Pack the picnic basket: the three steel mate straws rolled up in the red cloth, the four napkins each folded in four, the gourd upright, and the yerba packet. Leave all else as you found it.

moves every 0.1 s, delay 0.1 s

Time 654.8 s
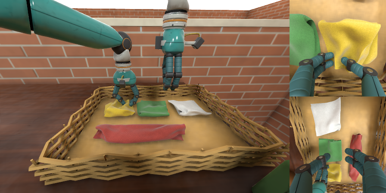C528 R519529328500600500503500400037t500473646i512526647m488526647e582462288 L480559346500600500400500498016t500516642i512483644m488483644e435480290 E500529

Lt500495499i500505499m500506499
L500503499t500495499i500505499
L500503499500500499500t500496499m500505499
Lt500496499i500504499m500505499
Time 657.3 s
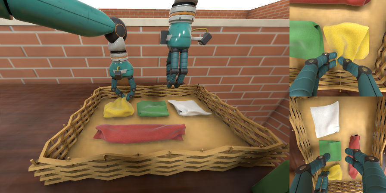C528 R522526326496600500499500400037t500473646i512526647m488526647e587461286 L479549344503600503400504496000t500508643i512490646m488491645e426474290 E500529

R503495493501509509500e521500491 L496476491506496502500
R503495492501508509500 L496475492506496502500
R503495492501508509500 L497476493506496502500i500509497
R502494493501509509500 L497475495507495502500e492479497
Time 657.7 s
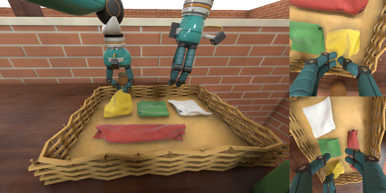C528 R523523323484599503486501401037t500473646i512526647m488526647e596460282 L477538341500599513400501490000t500508644i512490646m488492646e419466289 E500529

R501495493501509509500 L496475497507494502500t500491496
R499495492502507509500 L496474498508494503500
R498495492503507509500 L497475499509493503500m500508497
R497493492503507510500 L497475499510492503500
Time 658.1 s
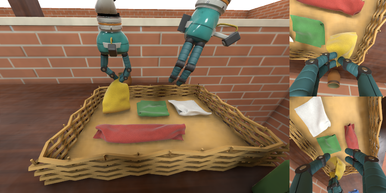C528 R523520320471595509473501404037t500473646i512526647m488526647e605460277 L476526339495597525402499482000t500508644i512491646m488492646e416458287 E500529

R496494491503506510500 L497475499510492503500
R494494492504506509500 L497474499509492503500
R493494492504507509500 L496474499509492503500
R492495493504507510500 L496475500510492504500
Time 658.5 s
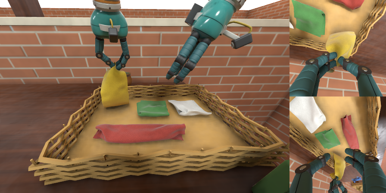C528 R521517317459590517463501407037t500473646i512526647m488526647e611461272 L474515339487592538405498470000t500508644i512491646m488492646e415451286 E500529

R492495493503507510500 L496475499510493504500
R492495495503507509500 L496475499510492504500e504483497
R491495496504507509500 L495475500511492504500e506483497
R490495497505506509500 L494477501510492505500e508486498
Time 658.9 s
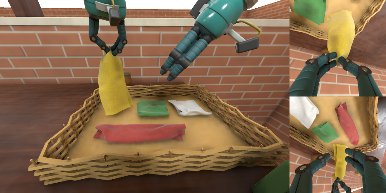C528 R517514314449582527453500412037t500473646i512526647m488526647e616463269 L472503340476584549409499458000t500508644i512491646m488492646e416444285 E500529

R490495498506505509500 L493477502509491506500
R489496498506504508500 L492478503508491506500
R488496498506504508500 L491478505508491507500
R487496499506505508500 L490478507508491507500
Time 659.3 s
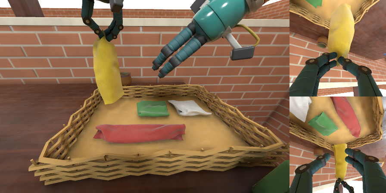C528 R512512313442572538446501416037t500473646i512526647m488526647e617466267 L468492340463574557415499447000t500508644i512491646m488492646e420438284 E500529

R487496499506505508500 L490478508509491507500
R485496498506505508500 L488479508509491506500e512485497
R485497499505505508500 L488480509508491506500e513480494
R484497499505504508500 L488480510508491506500e514481494
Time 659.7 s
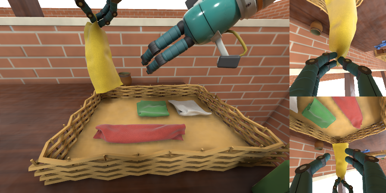C528 R506510313437560549439501420037t500473646i512526647m488526647e616473268 L463482344448562559424498435000t500508644i512491646m488492646e425433283 E500529

R485497500506504507500 L488482510508492506500e513484495
R488498500505504506500 L489487508506494505500e510490497
R491498500503503505500 L492489506505496504500
R495498500 L496493503503497502500
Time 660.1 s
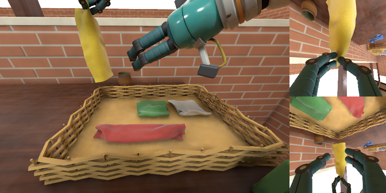C528 R500508313434549557434500425037t500473646i512526647m488526647e612483270 L458474348436550559432499427000t500508644i512491646m488492646e430426281 E500529

hold
R500500500
hold
hold
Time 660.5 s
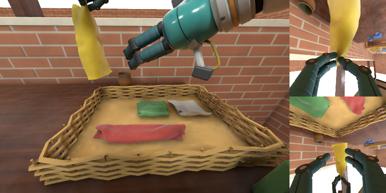C528 R498508313434547559433499425037t500473646i512526647m488526647e611485270 L457473349434547558434500425000t500508644i512491646m488492646e431426281 E500529

hold
hold
hold
hold
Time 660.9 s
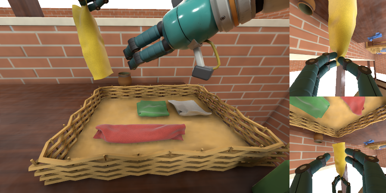C528 R498508313434547558434499425037t500473646i512526647m488526647e611485270 L457473349434547558434500425000t500508644i512491646m488492646e431426281 E500529

hold
L500501501
hold
L500500500
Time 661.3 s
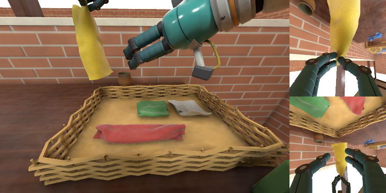C528 R498508313434547558434499425037t500473646i512526647m488526647e611485270 L457473349434547558434500425000t500508644i512491646m488492646e431426281 E500529

hold
hold
E508492
E528472
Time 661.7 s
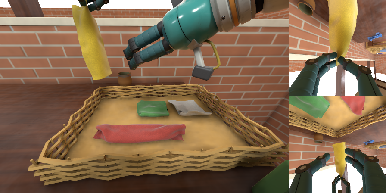C528 R498508313434547558434499425037t500473646i512526647m488526647e611485270 L457473349434547558434500425000t500508644i512491646m488492646e431426281 E500529

E549451
E557443
E544456
hold
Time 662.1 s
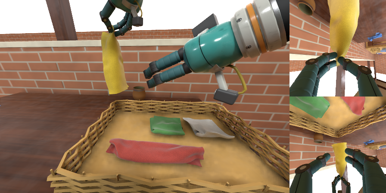C519 R512511311444547568422499437037t500473646i512526647m488526647e616489251 L477476354444547568423500437000t500508644i512491646m488492646e441430291 E509519

hold
hold
hold
hold
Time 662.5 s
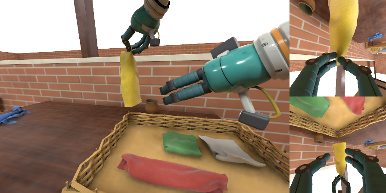C514 R519513310451547573417499444037t500473646i512526647m488526647e618491241 L488478355450547573417500444000t500508644i512491646m488492646e446432296 E514514

hold
hold
hold
hold
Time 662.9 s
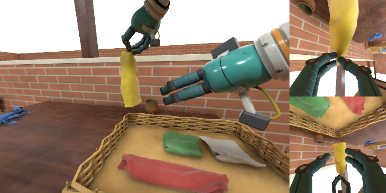C514 R519513310451547573417499444037t500473646i512526647m488526647e618491241 L488478355450547573417500444000t500508644i512491646m488492646e446432296 E514514

hold
hold
hold
hold
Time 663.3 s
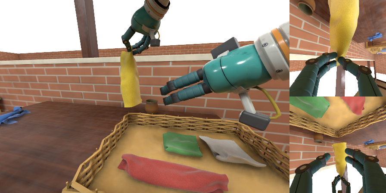C514 R519513310451547573417499444037t500473646i512526647m488526647e618491241 L488478355450547573417500444000t500508644i512491646m488492646e446432296 E514514

hold
hold
hold
hold
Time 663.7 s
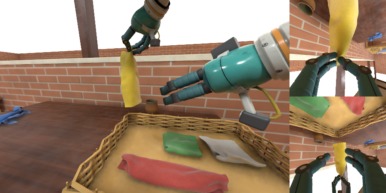C514 R519513310451547573417499444037t500473646i512526647m488526647e618491241 L488478355450547573417500444000t500508644i512491646m488492646e446432296 E514514

R502501500501499500500 L501500498500504500500
R504501501501497500500 L502500496500508500500
R506502501501496501500 L503499493500511500500
R507503501501495501500 L504500491500514500500
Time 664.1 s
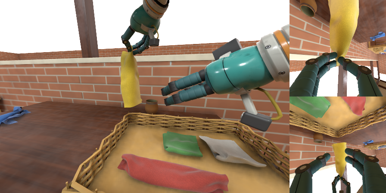C514 R520513310449547572418500442037t500473646i512526647m488526647e619490239 L488478354455547576414500449000t500508644i512491646m488492646e444431296 E514514

R508504501501494501500 L504500491500516500500
R508503502502494502500 L504499491500516500500
R508503502502495502500 L505499491500515500500
R508503501501495501500 L505500490499515500500
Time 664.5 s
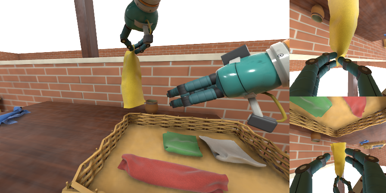C514 R523515311442544569423500436037t500473646i512526647m488526647e623488234 L491478351473547584405500470000t500508644i512491646m488492646e435429295 E514514

R507503502501494501500 L505500491499516500500e478496495
R506502502502494501500 L504500491500516500500e478496494
R506503502502495501500 L504500491500516500500
R505502502502494501500 L505499491500516500500
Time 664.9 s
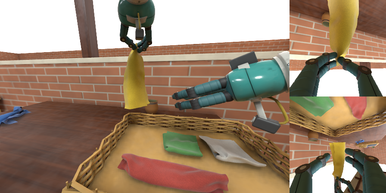C514 R526516311436541565429500430037t500473646i512526647m488526647e625484231 L493478346494547588400500493000t500508644i512491646m488492646e426427293 E514514

R505503502501494501500 L505500491500516500500
R504503503501494501500 L504500491500515500500
R504504503501494502500 L504500491500515500500
R504503503501494502500 L505500491500516500500
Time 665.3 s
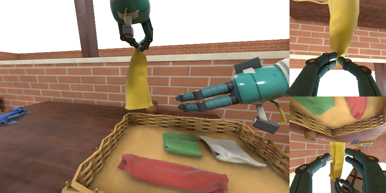C514 R528517312430539560435500424037t500473646i512526647m488526647e626477231 L496477342515547587402500517000t500508644i512491646m488492646e415428290 E514514

R504503503501494502500 L505500492500516500500
R505502504501494501500 L505499492500516500500i500509496
R504503504501494501500 L505500492499516500500e479502490
R504503503501493502500 L505500491500516500500
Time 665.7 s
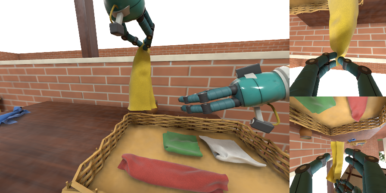C514 R530518313423535553443500418037t500473646i512526647m488526647e623465235 L499477338536547581409500540000t500508644i512491646m488492646e406431288 E514514

R504503503501493502500 L505499491500516500500
R504504503501494501500 L505501492499516500500
R502503503501494501500e491491511 L505500493500516500500
R502503503500494501500 L505500492500515500500
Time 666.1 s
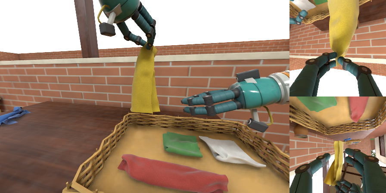C514 R531520314417532546451500413037t500473646i512526647m488526647e619458240 L502477334554547570421500561000t500508644i512491646m488492646e398433284 E514514

R501503503500495501500 L504500494500512500500
R502502502501496501500 L503499496500509500500
L502500497500505500500
hold
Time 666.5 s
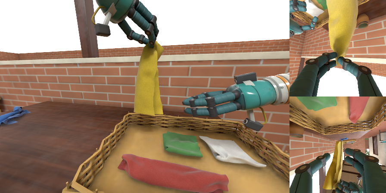C514 R532521315413530540459500409037t500473646i512526647m488526647e616456244 L504477331566547558434500575000t500508644i512491646m488492646e394434281 E514514

hold
hold
hold
B500501500
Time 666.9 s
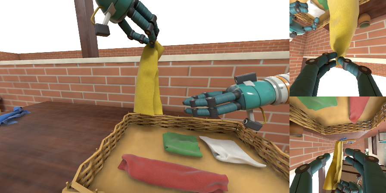C514 R532521315413530539459500409037t500473646i512526647m488526647e616456244 L504477331567547557435500576000t500508644i512491646m488492646e393434281 E514514

B500503500
B500506500
B500509500
B500512499
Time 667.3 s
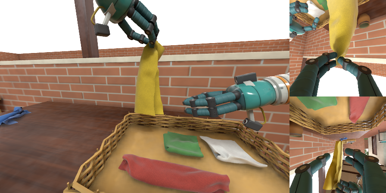C514 R532521315413530539459500409037t500473646i512526647m488526647e616456244 L504477331567547558435500576000t500508644i512491646m488492646e393434281 E514514

B501514499
B501516499
L500500501 B501518500
B500521500
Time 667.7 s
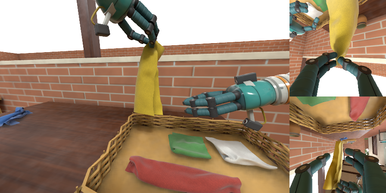C514 R532521315413530539459500409037t500473646i512526647m488526647e616456244 L504477331567547558435500576000t500508644i512491646m488492646e393434281 E514514

R499500500 B500523499
B501525499
B501526499
B501528499
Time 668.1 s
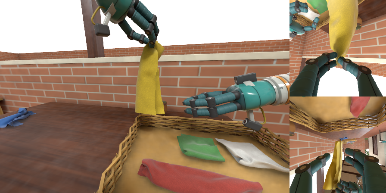C514 R532521315413530539459500409037t500473646i512526647m488526647e616456244 L504477331567547558435500576000t500508644i512491646m488492646e393434281 E514514

B501530499
B501532499
B501534498
B501535498
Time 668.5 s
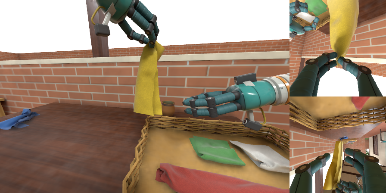C514 R532521315413530539459500409037t500473646i512526647m488526647e616456244 L504477331567547558435500576000t500508644i512491646m488492646e393434281 E514514

B501536499
B501537499
B501537499
B501538499
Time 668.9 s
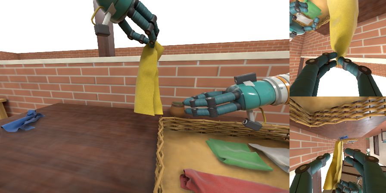C514 R532521315413530539459500409037t500473646i512526647m488526647e616456244 L504477331567547558435500576000t500508644i512491646m488492646e393434281 E514514

B501539498
B501539498
B501539499
B501539499
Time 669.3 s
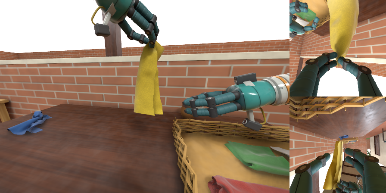C514 R532521315413530539459500409037t500473646i512526647m488526647e616456244 L504477331567547558435500576000t500508644i512491646m488492646e393434281 E514514

B501539498
B501539498
B501538499
B502537499
